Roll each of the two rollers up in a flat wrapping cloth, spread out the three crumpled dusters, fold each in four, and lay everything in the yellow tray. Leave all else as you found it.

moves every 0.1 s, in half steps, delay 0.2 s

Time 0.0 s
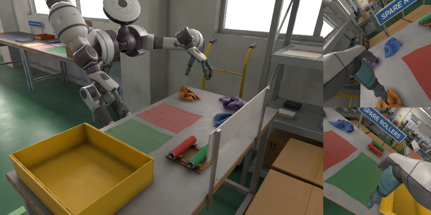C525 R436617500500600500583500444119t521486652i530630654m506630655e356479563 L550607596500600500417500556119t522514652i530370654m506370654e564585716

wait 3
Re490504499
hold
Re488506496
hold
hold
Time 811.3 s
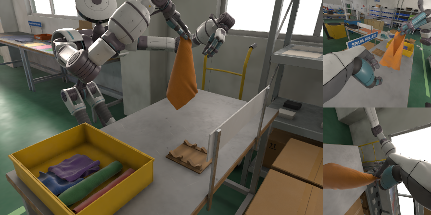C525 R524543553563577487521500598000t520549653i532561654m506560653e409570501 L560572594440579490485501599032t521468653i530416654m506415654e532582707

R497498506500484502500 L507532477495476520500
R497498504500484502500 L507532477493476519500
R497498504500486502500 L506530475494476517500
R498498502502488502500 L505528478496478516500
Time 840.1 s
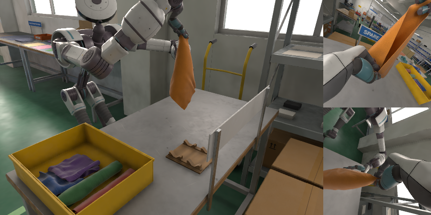C525 R522542554557579523463500593000t520549653i532560654m506560653e421568510 L517601566445547431421500562000t520454653i531439654m506441654e523591734

hold
hold
hold
hold
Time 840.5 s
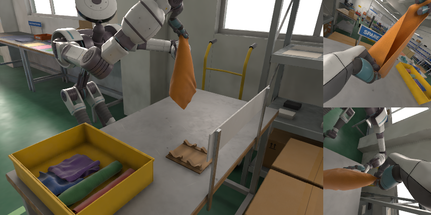C525 R522542554557579523463500593000t520549653i532560654m506560653e421568510 L517601566445547431421500562000t520454653i531439654m506441654e523591734

hold
hold
hold
hold
hold
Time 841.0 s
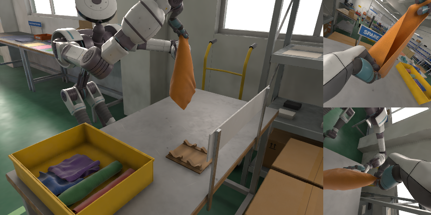C525 R522542554557579523463500593000t520549653i532560654m506560653e421568510 L517601566445547431421500562000t520454653i531439654m506441654e523591734

R498500502500504502500 L501498504502500498500
R494500501499510504500 L503494508503500496500
R492498501499516504500 L504492513505500495500
R488498502499522506500 L506490515507502495500
R488498502499526506500 L507486519509502493500
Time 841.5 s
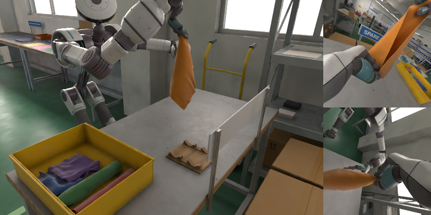C525 R522542555557580521466500594000t520549653i532560654m506560653e421568509 L517601567446548431421500562000t520454653i531439654m506441654e523590735

R486498502499528506500 L507486521509502491500
R486500502499528506500 L507486521509500491500
R485500504499528508500 L507486519511502493500
R488500502499528508500e474488484 L507486519511502491500
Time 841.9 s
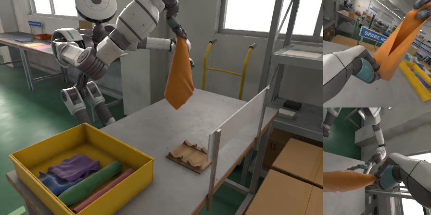C525 R520542554556582511481500598000t520549653i532560654m506560653e416568506 L518599570447554434422500562000t520454653i531439654m506441654e523587737

R488498502501528508500e472486484 L507486519509502491500
R488498502501528506500 L507486519509502491500
R488498502501528506500 L507484519509502493500
R488500502503528506500 L508484517509500493500
